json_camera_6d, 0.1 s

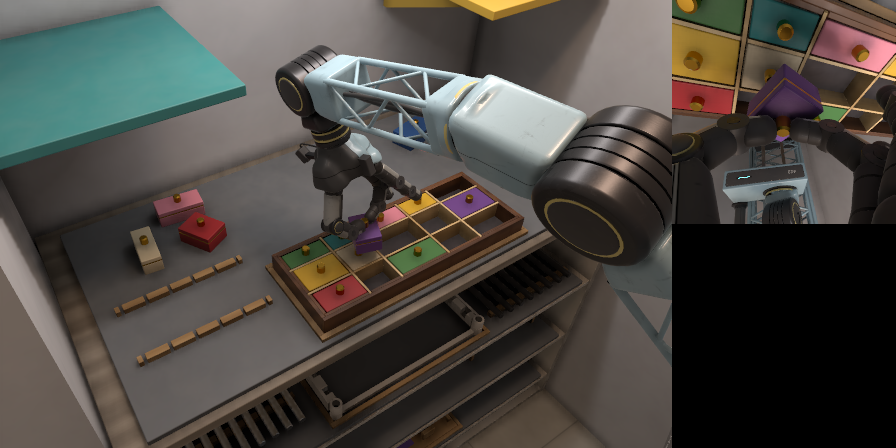R 53 1 990, 32 77 55, 65 -60 46, 8, tips 0 -18 157, 30 94 176, 0 14 160, -30 105 172. Camera 793, 0 -74 -67
{"arm": {"position": [0.053, 0.001, 0.990], "rotation": [-0.685, -0.214, 0.696, 0.653, -0.603, 0.458], "gripper": 0.008, "thumb": [0.000, -0.018, 0.157], "index": [0.030, 0.094, 0.176], "middle": [0.000, 0.014, 0.160], "ring": [-0.030, 0.105, 0.172]}}

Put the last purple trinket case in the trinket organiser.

{"arm": {"position": [0.058, 0.010, 0.981], "rotation": [-0.495, -0.312, 0.811, 0.818, -0.481, 0.315], "gripper": 0.000, "thumb": [0.000, -0.009, 0.152], "index": [0.030, 0.094, 0.176], "middle": [0.000, -0.003, 0.149], "ring": [-0.030, 0.108, 0.170]}}
